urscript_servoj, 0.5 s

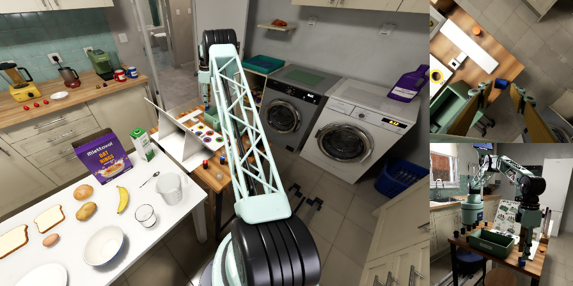R joints 35 65 47 0 68 -69, 900 -608 82, 0 0 -100, 57 -82 0, 56. Torso joints 155. Base. Camera 39 152 729, 52 -51 -69, -70 -71 0
servoj([0.6090, 1.1367, 0.8193, -0.0027, 1.1858, -1.2104])
rq_move(174)
set_torso([0.155])
set_base([0.000, 0.000, 0.0000])

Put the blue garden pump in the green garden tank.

servoj([0.6089, 1.1474, 0.8444, -0.0029, 1.1480, -1.2098])
